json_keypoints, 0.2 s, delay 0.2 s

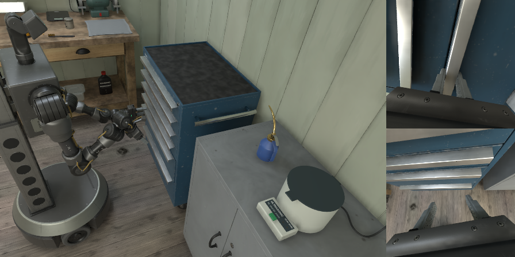R 476 -219 302, 53 2 -85, 3 -100 -1, 70. L 671 157 176, 98 -18 1, 1 0 -100, 24. Base. Camera 9 -1251 1343, 47 60 -64, 83 -55 9
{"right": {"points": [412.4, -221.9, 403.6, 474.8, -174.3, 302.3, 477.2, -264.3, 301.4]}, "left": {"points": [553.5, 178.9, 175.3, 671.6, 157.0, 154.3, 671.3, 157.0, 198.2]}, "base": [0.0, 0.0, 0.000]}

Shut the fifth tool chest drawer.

{"right": {"points": [412.5, -221.6, 403.7, 474.8, -174.0, 302.3, 477.2, -264.1, 301.5]}, "left": {"points": [561.1, 178.2, 174.4, 679.3, 157.3, 164.1, 679.3, 157.3, 184.3]}, "base": [-0.1, 0.0, 0.001]}
